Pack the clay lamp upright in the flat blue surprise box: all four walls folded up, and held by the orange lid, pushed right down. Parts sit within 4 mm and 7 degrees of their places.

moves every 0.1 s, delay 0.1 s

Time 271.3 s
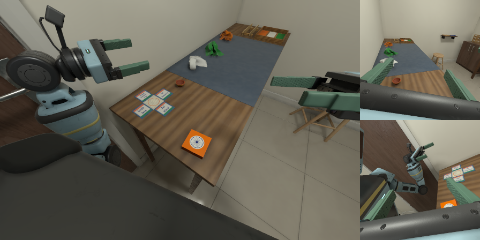C553 R548536293404513525528538588110e618582226 L472540338583508556554513417110e431609286

hold
R497505504500500498500 L506502502500503502500
R492513510500500494495 L515506505499507506496
R488522516501501489500 L524511508499511509500
R485529521501501486495 L530514509499514512497
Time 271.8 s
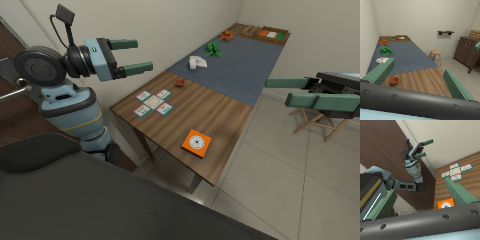C553 R545540296405519525531536588105e617581228 L476542339586514549547515413106e430608288

R483536527501501483500 L534518508499517514500
R481542533501501479495 L537522508499519517497
R482545536501501477500 L536526507499520518500
R486544537501501476500 L532528505498520519497
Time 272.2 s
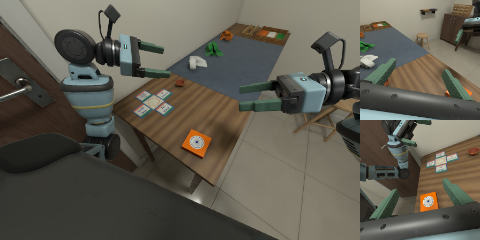C553 R538557309414544527540524588095e614578237 L492551343590535525518522404100e430601295

R489540535501501477500 L527531504498520519500e498477521
R492535531501501479500 L522533504498519519500e488472521
R495528526501501483500 L515534504497518519500e484469521
R498521521501501486500 L508535505497518519500e488468520
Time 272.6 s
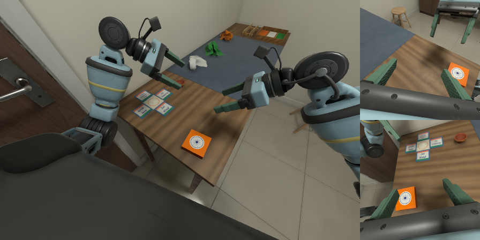C553 R533574323433569528546509588095e607572249 L503565344580560497482518403097e429591305

R499516517501500489500 L502533505496515518500e493471517
R499512514501500491500 L497528505496512515500e497475513
R499508509501501494500 L494522505497509512500e497480510
L492517505497507509500e497482508
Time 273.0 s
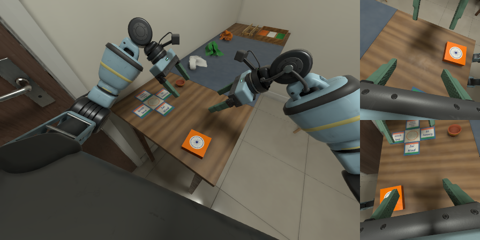C553 R533581331446579529547500588095e601567255 L503579347557578476457504410097e425576313

R500500500500500500500 L494510503498504506500e498488505
R500499500 Le499495502
hold
hold
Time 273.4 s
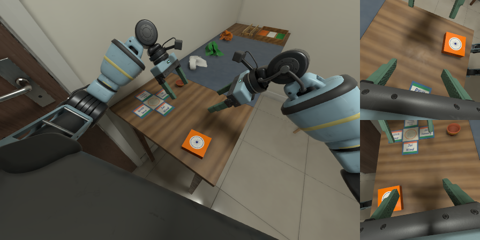C553 R533581331446579529547500588095e601567255 L501582347552581472453500412097e424573314

hold
B500498502
B501496505
B502493508
L501500500500501500500 B502489511
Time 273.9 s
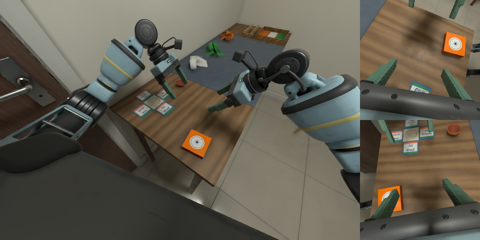C553 R533581331446579529547500588095e601567256 L501582348552581473454500411097e424573314

B502486515
B503484518
L500500500 B504482521
B504479523
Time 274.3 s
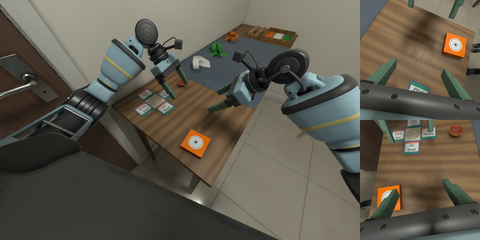C553 R533581331446579529547500588095e601567256 L501582348552581472453500412097e425573315

B504477526
B505475529
B506472531
B506470533
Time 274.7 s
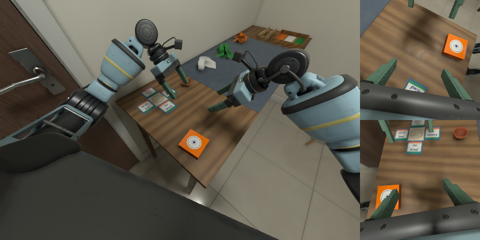C553 R533581331446579529547500588095e601567256 L501582348552581472453500412097e425573315

B507468536
B507467538
B507466539
B508465540
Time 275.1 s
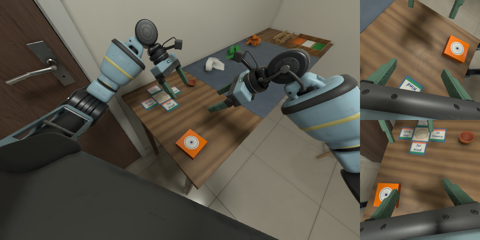C553 R533581331446579529547500588095e601567256 L501582348552581472453500412097e425573314

B508463541
B508462542
B508462543
B509462544
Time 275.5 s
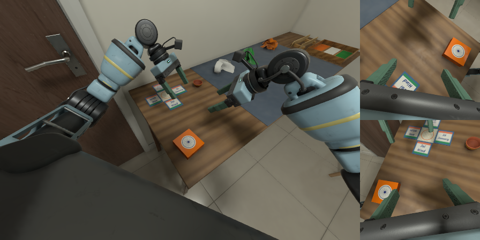C553 R533581331446579529547500588095e601567255 L501582348552581472453500412097e425573314

B509461544
B508461543
B508461543
B508463543
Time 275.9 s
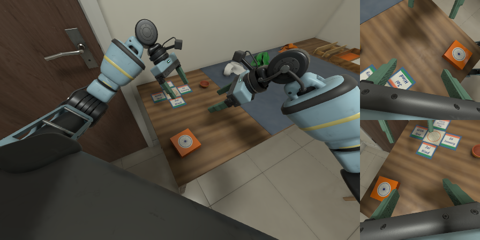C553 R533581331446579529547500588095e601567255 L501582348552581472453500412097e425573314

B508463542
B508464541
B508464540
B507466538
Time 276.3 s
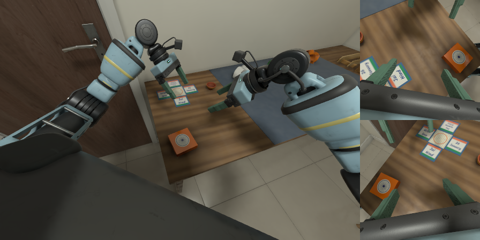C553 R533581331446579529547500588095e601567255 L501582348552581472453500412097e425573314

B507468537
B506470535
B506471532
B505473529
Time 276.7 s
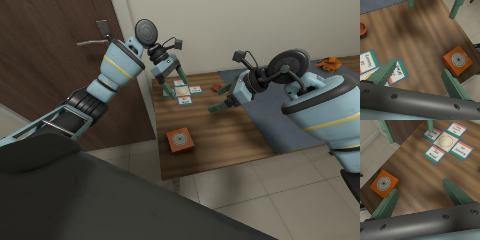C553 R533581331446579529547500588095e601567255 L501582348552581472453500412097e424573314

B505475527
B505478525
B504480523
B503483520
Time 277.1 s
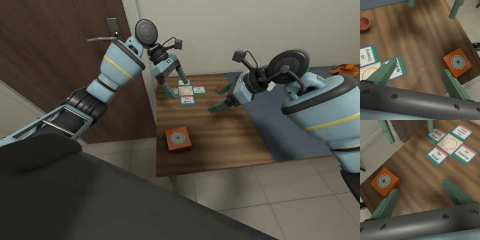C553 R533581331446579529547500588095e601567256 L501582348552581472453500412097e424573314

B503486517
R500500500 B502488513
B501491510
B501494506
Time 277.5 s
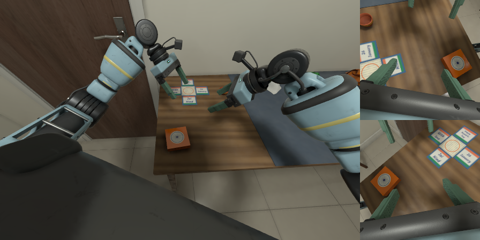C553 R533581331446579529547500588095e601567255 L501582348552581472453500412097e425573314

B501497503
B501498502
B504496506
B508491512
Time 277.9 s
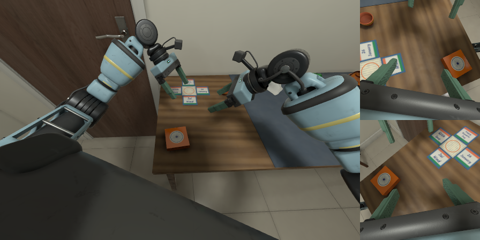C553 R533581331446579529547500588095e601567255 L501582348552581472453500412097e425573314

B512485518
B516480523
B520476528
B524474533
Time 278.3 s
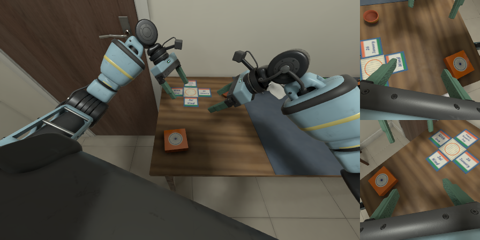C553 R533581331446579529547500588095e602567258 L501582348552581472453500412097e425573314

B526471537
B528468540
B530466542
B531465544
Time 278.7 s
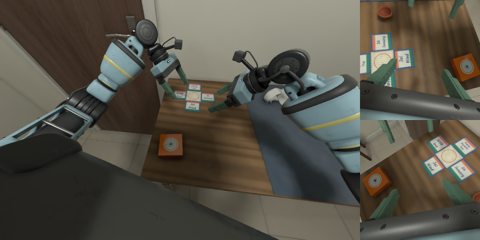C553 R533581331446579529547500588095e601567255 L501582348552581472453500412097e425573314

B532465544
B531466544
B530466543
B529468541
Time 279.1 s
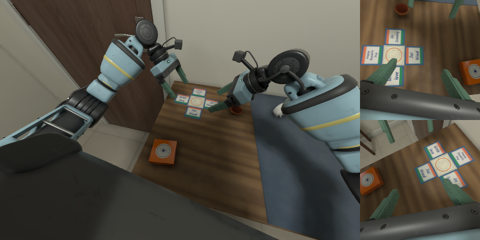C553 R533581331446579529547500588095e601567255 L501582348552581472453500412097e424573314

B527470538
B524473534
B521476530
B517480525
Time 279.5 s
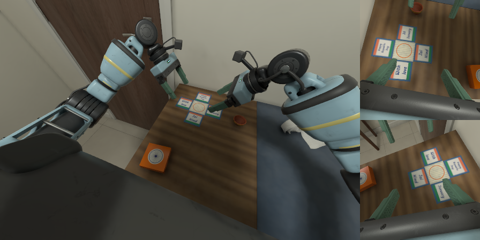C553 R533581331445579529547500588095e602567257 L501582348552581472453500412097e425573314

B513484519
B510488514
B506493508
hold
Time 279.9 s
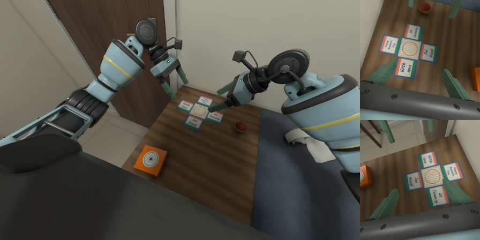C553 R533581331445579529547500588095e601567255 L501582348552581472453500412097e424573314

hold
hold
hold
hold
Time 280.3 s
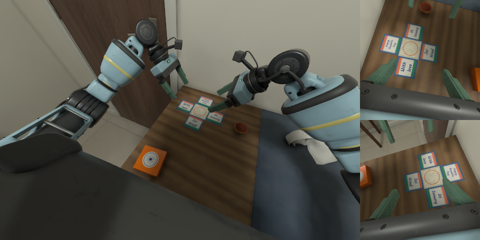C553 R533581331446579529547500588095e601567256 L502582348552581472453500412097e425573315

R493508503499492502500 L502508505
R486514505497484503500 L503516510499500500500
R485508508494479505500 L504523515
R490495510493479506500 L503526517
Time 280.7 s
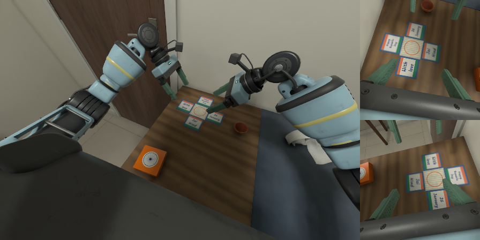C553 R530584332441578520536503593095e597568258 L502585350552581472453499412097e426574314

R502492517494492504500 L502525515
R513498522497506501500 L500522513501499500500
R514514517500511498500 L500517510
R509529510503512497500 L500513508
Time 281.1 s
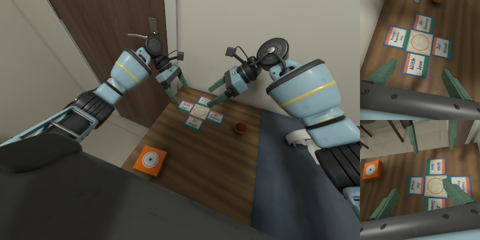C553 R530583339434575506523513596095e589562265 L503596356552581472453499412097e429575314

R505531505504510496500 L499507505
R505525503504509496500 L499502501
R504519501505509496500
R504515500506509496500
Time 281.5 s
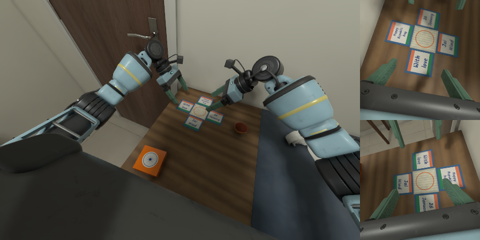C553 R533595342440578519538507592095e592568261 L503600358552581472453500412097e430575314

R502509500504506497500
hold
R500500500
hold
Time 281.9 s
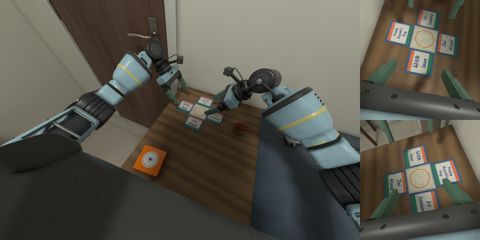C553 R534599342446579529547499589095e595572258 L503600358552581472453500412097e430575314

R500501500 L500502500500500500497
R494509503 L502510498500500500497
R488518506 L503519497
R487522507 L503521497
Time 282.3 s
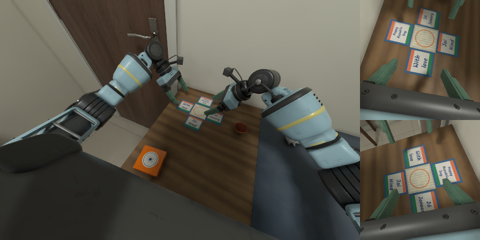C553 R533601343446579529547500588095e594572258 L503601358552581472453500412094e430576314

R489521506500499500500 L502519498
R493517503 L502516498
R496514502 L501513499
R498510501 L500511500
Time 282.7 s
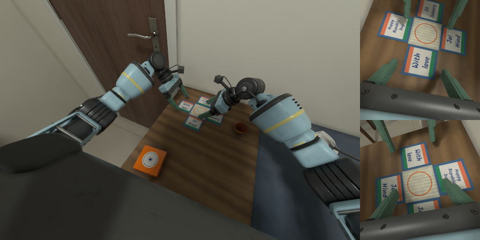C553 R529610345445579528546500589095e589576260 L504610357552581472453500412094e430581311

R499507500 L500509500
R501505500
hold
hold
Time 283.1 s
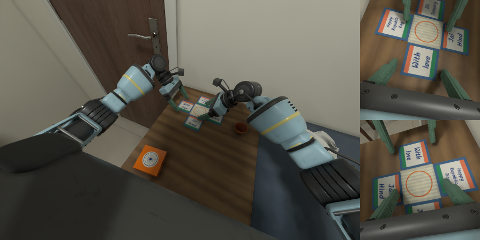C553 R528612346445578529546500589095e588576260 L504612357552580472453499412094e430581312

R501504500 L500504500501500501489
R501503500 L500502500500500501479
hold
hold
hold
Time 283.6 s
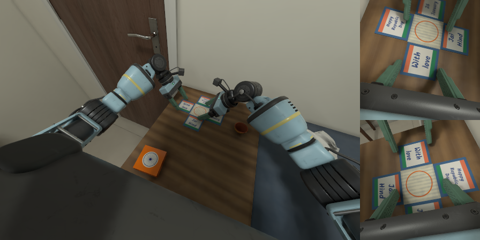C553 R528612345445578529546500589095e589576259 L504612357552581472453499412077e430581312

L500501500500500501494
L500498500501500502500
L501494500502500504500
L502490499503500506500
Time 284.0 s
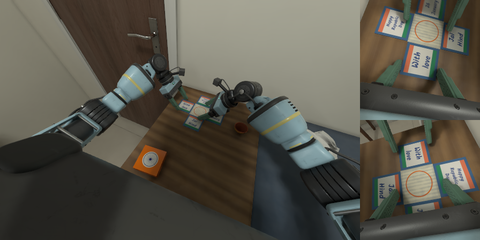C553 R528612345445578529546500589095e588576259 L504611357550582473454499411076e430580312

L503487498505500509500
L505486497506500511500
L506486497506500511500
L508488496505501511500
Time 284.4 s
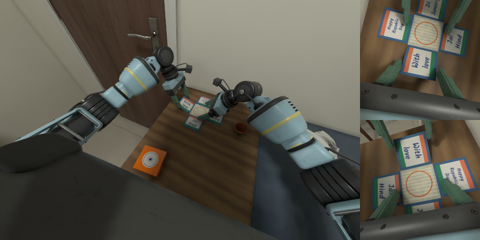C553 R528612345445579528546500589095e589576259 L506605356536592481454500411076e433575314

R500502500 L509488496506501512500
L510490495506500511500
L509492495505500509500
L507495497502500505500
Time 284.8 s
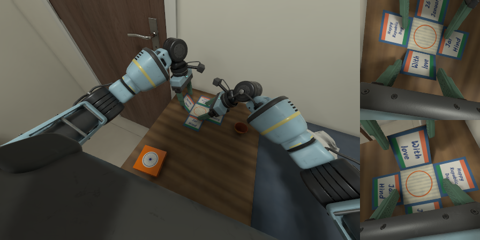C553 R528612345445579529546500589095e588576259 L509601354521597489454500411076e438571316

L504498498500501502514
hold
hold
hold
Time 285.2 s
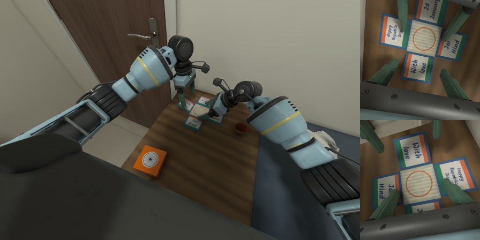C553 R528612345445579528546500589095e588576259 L511600353518598490453499412090e441570316

L498501502500500498500
L487506507497499492500e482505499
L477513512493499487500e471510496
L473521514491500484500
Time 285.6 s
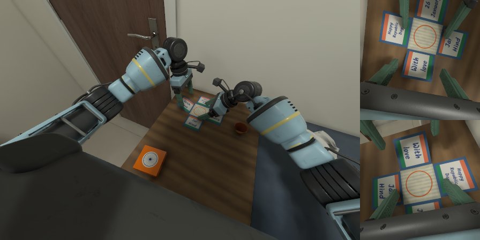C553 R528612345445579528546500589095e588576260 L507601356525596486454500411090e438571316

L477524512491500483500
L484520509492500483500
L491512505493500485500
L496506502495500491500
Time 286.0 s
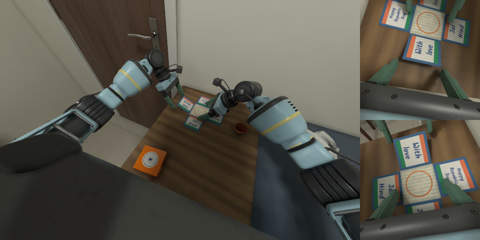C553 R528612345445579528546500589095e589576259 L498610360548584474453500412090e428577313

hold
hold
L501500500500500500468
hold
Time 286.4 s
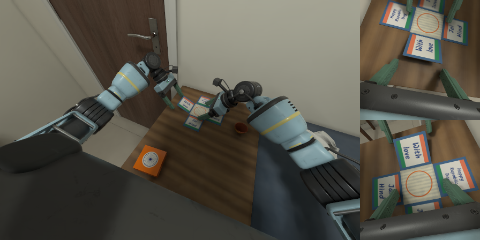C553 R528612345445579528546500589095e588576260 L498611360553580472453499411089e427579312

hold
hold
L501500500500500500486
L506496497499500497500
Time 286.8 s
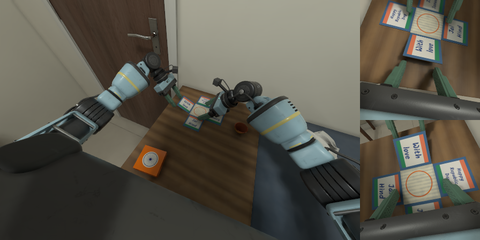C553 R528612345445579528546500589095e588576260 L498611360553580472454499411052e427579312

L512490494497500495485
L516483492
L517478491
L520479489
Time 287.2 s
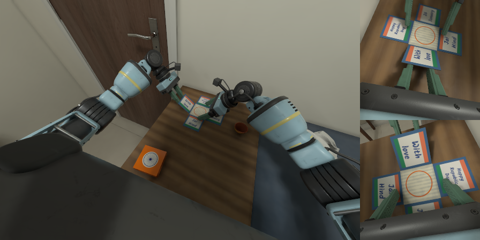C553 R528612345445579528546500589095e588576259 L503605357556577470453499411030e429579312

L523483488500500499500
L527490486499500498500
L529497485498500497500
L530505485498500496500
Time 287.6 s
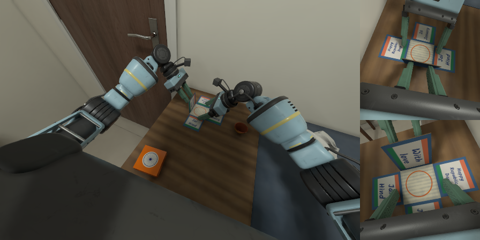C553 R528612345445579528546500589095e588576260 L514599352558576469454499411030e433579313

L528511486498500495500
L523516488497500495500
L517518491498500496500
L511514495499500498500
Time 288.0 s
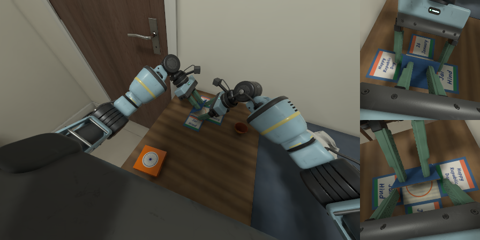C553 R528612345445579528546500589095e588576260 L525604346562571466453499412030e439583310

L506509498
hold
L499500501
L495494502
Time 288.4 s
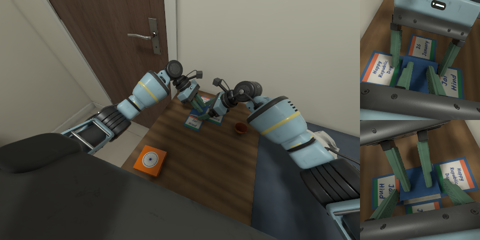C553 R528612345445579528546500589095e588576260 L527608345563570466453499412030e441585309

L492488504501500501500
L489486506501500502500
L487487507501500503500
L483489509501500503500e490489507
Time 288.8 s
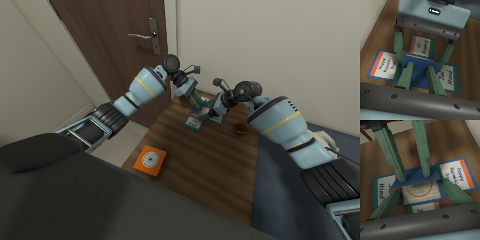C553 R528612345445579528546500589095e588576260 L523602347561572467453499412030e439583310

L481490510502500503500
L480493510502500503500
L480497511501500503500
L482500510501500503500
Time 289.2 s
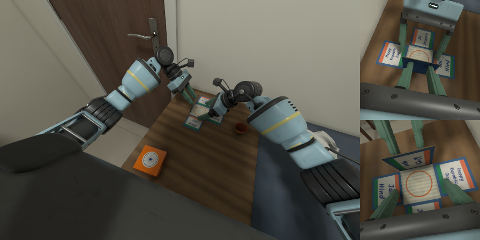C553 R528612345445579528546500589095e588576260 L515599351558575469454500411030e435580312

R501502499 L484503509501500502500
R508498496 L486506508501500502500
R516494492499500499500 L486507507501500502520
R525493488499500499500 L488505506501500500500
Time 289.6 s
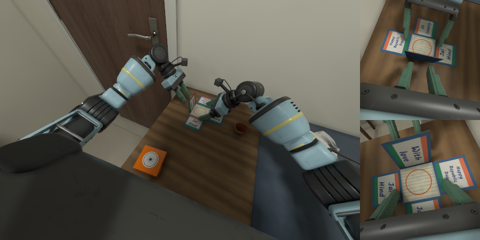C553 R530611344446579528546500589095e590576259 L508601355556577470454499411030e432578313

R530495485499500499500 L489503505500500498500
R530499485499500499500 L494502503
R525502487500500499500
R517506491500500499500
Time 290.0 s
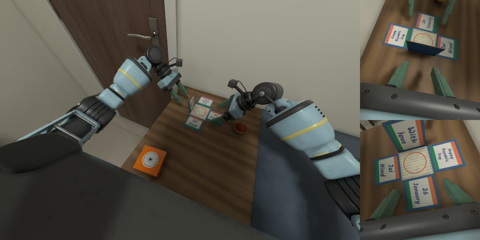C553 R543610338447580527546500589095e599576253 L505602357557577470454500411050e429578312

R510508495
R505508498
R502507499
hold
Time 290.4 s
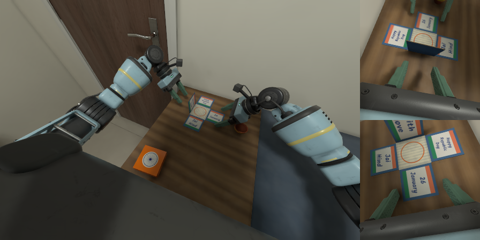C553 R547612336447580528546500589095e602577249 L505602357557577470454500411050e429578313

R500505500499500499500
hold
hold
R501503499500500499488
R501502498500500499478
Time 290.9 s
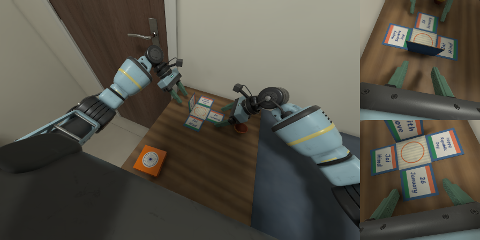C553 R547612336447580527546500589095e602577249 L505602357557577470453500411050e429578313

hold
hold
R501501501
hold
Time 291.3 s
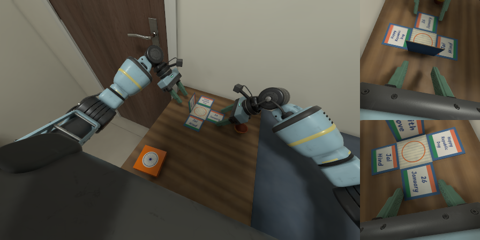C553 R547612335447581527546500589077e603577249 L505602357557577470453500411050e429578313

R499499498500502500494
R497497496500506500500
R495497492500512500500
R493499489500516500500
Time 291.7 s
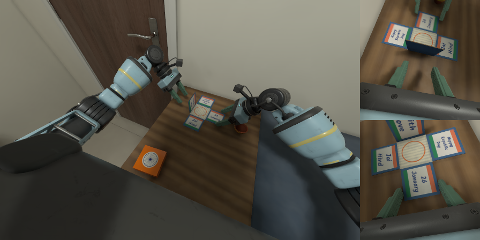C553 R546612334449581529550500587077e604578248 L505602357557577470453500411050e429578312

R491500488500518500500
R490500489500519500500
R489500489500519500500
R488500490499519501500e494512496
